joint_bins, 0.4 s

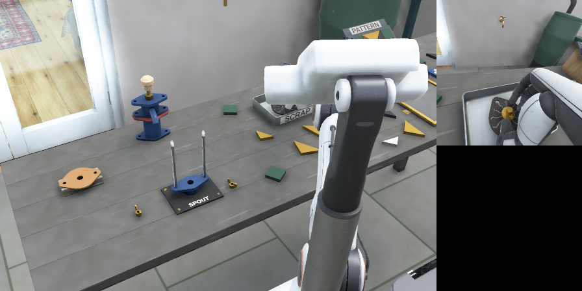R joints 37 51 60 18 38 -19, 794 -417 21, 22 26 -94, 78 -63 1, 25, tips 23 32 155, 24 95 156, 9 62 105, -14 57 94, -30 56 85. Torso joints 405. Base. Camera -330 465 944, 69 -37 -62, -48 -88 0

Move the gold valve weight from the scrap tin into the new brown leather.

128 128 128 128 128 128 28 129 133 128 128 123 128 128 128 128 128 128 128 128 128 128 128 128 128 128
